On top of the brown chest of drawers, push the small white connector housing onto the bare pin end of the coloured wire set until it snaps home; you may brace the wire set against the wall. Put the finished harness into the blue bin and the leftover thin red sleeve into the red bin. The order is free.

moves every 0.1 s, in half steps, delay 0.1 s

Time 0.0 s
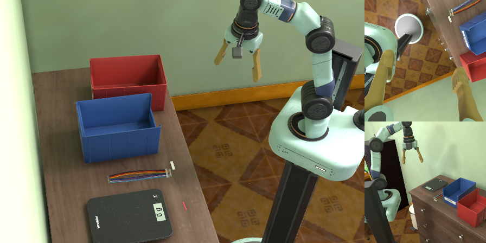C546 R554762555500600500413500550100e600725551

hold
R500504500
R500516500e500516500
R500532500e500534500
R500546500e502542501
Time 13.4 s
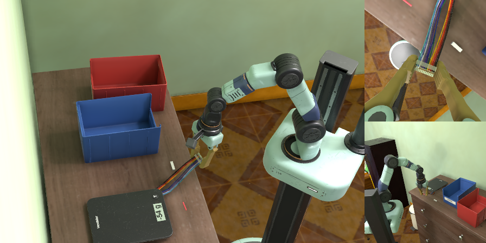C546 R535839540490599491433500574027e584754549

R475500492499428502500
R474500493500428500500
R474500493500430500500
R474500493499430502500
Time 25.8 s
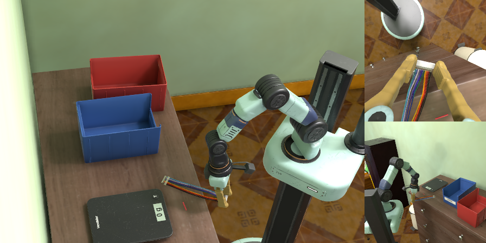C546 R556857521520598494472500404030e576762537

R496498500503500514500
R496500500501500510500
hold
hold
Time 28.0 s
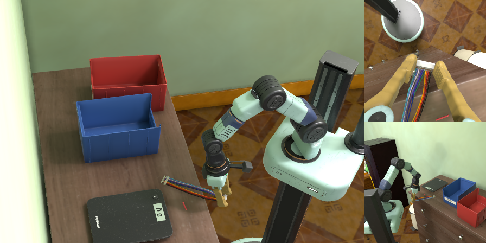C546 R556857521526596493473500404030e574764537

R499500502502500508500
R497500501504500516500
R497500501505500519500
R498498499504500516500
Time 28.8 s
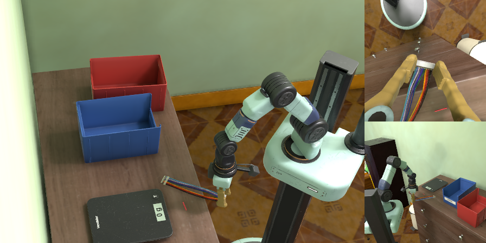C546 R555857521509600497473499404030e579760536

hold
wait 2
R497500501
hold
R497500501
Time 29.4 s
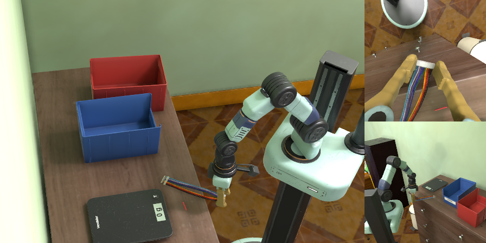C546 R555857521509600497473500404030e579759536

hold
hold
R499494502
R497490501
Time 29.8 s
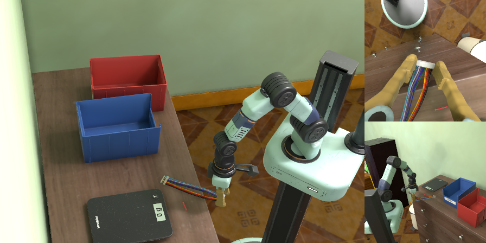C546 R555857521509600497473500404030e579759537

R497486501
R500486500
R508490498
R512496496
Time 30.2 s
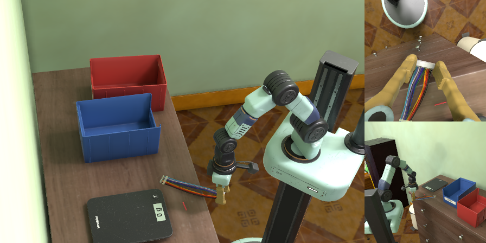C546 R554854521509600497473500404030e581758537

R511504497
R507510500
R504516500
R503516499
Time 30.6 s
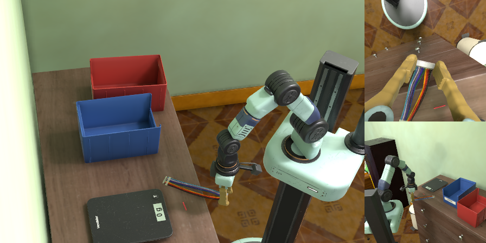C546 R557856521509600497473500404030e581758537

R501510498
hold
hold
hold
R497500501
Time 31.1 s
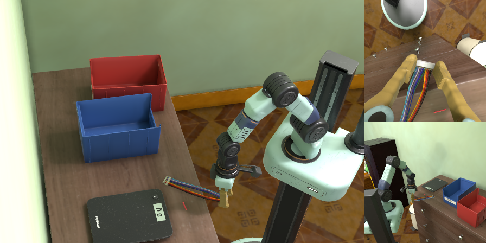C546 R557857521509600497473500404030e580759536

R495500501
hold
hold
hold
R497500501
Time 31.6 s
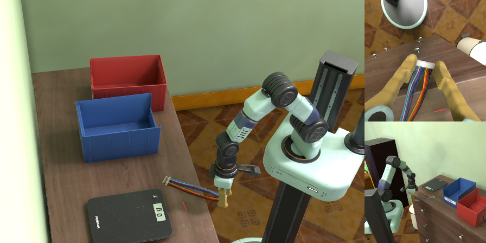C546 R556857521509600497473500404030e580759536

R496500502
hold
R499500502500500500520
hold
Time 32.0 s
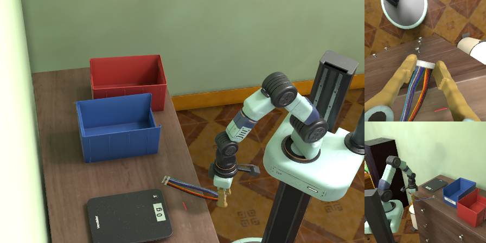C546 R556857521509600497473500404030e580759536

hold
hold
hold
hold
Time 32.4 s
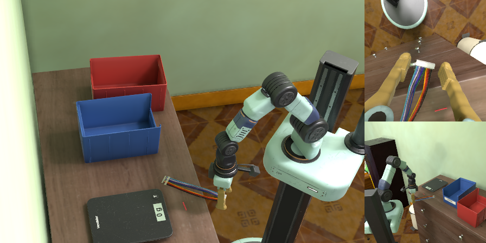C546 R556857521509600497473500404050e580759536

R498500499
R485506502501500505500
R474512505503500511500
R471512506503498514500
R475510506503498511500
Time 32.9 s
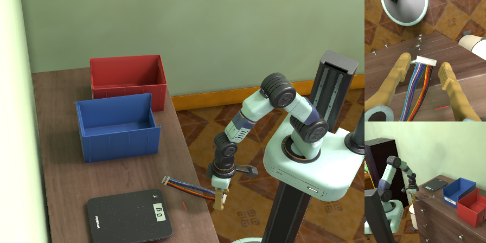C546 R553859522505600498473500404050e579760536

R486506503
R495502501501500503500
hold
R500500500500500500460
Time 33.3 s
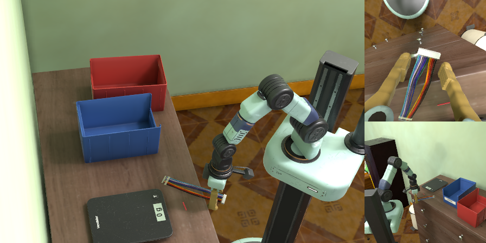C546 R549860523500600500474500403050e578761536

R500500500500500500460
R500500500500500500460
hold
R500500500500500500464
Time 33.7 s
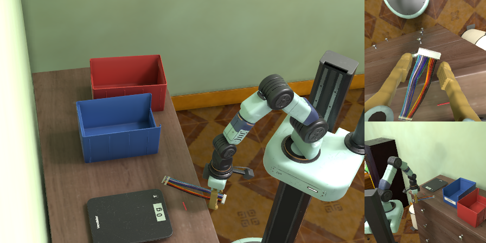C546 R549860523500600500474500403036e578761536

hold
hold
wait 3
R502482501499500490500
R506462501497504482500
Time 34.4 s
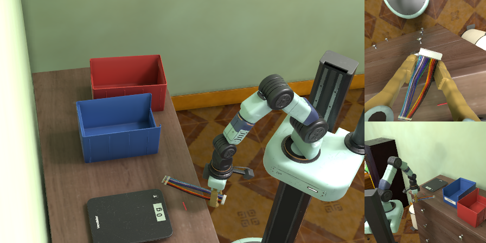C546 R549860523501600500474500403029e578761536

R509446501493520481500
R512440500493538484500
R512444500496554488500
R509454501499562495500
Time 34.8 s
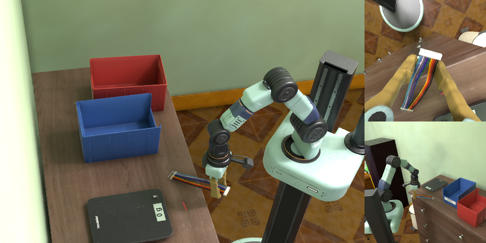C546 R551847523512599492451500413029e582757540

R506472501499566497500
R503486499499568497500
R500496500501568498500
R498500499500568500500
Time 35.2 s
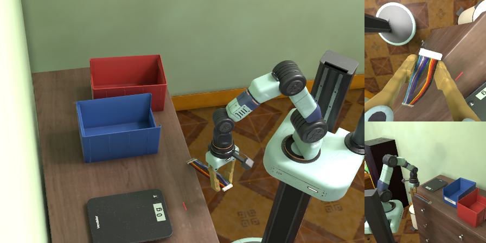C546 R552843523509599487419500442029e585754542

R498504499500568500500
R498508499500568500500
R498514499502566501500
R497518501502566501500
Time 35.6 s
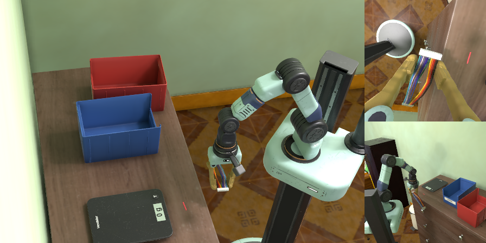C546 R552844523502599484401500489029e588753543

R497522501500568500500
R497522501500568500500
R500522500500566500500
R500524500500566500500
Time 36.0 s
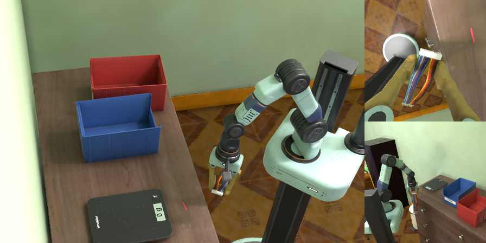C546 R551849523494599486407500538029e588753543

R499528502500568500500
R497530501500568500500
R497534501501564498500
R497536501501560498500
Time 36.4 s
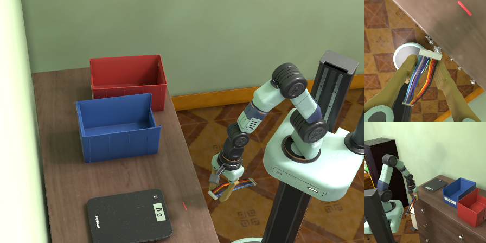C546 R551856523488599491441500580029e584756539

R497534501501552498500
R497528501500542500500
R497520501500532500500
R500514500500524500500
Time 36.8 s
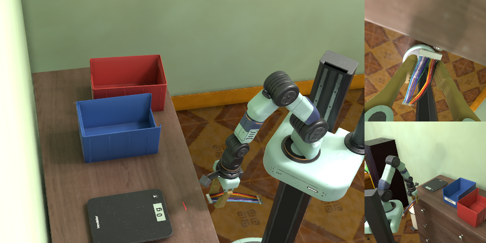C546 R550862523487599495467500594029e581759537

R500508500500514500500
hold
hold
hold
R497500501502500497500
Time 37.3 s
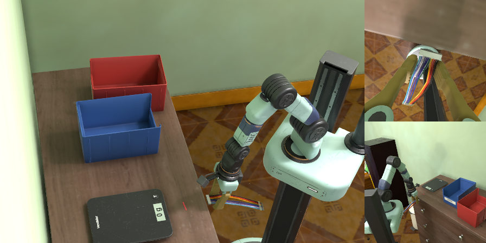C546 R550863523486599496475500597029e579760535

R494500499501500494500
R494500499
R494500499
R494500499
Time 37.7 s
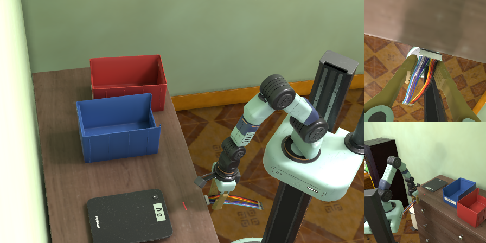C546 R549863523489599497475500597029e578761535

R495500497
R495500497
R492500498
R498500499500500500500
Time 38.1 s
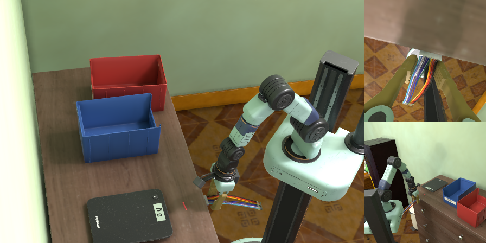C546 R549863522489599497475500597029e578761535

hold
hold
hold
hold
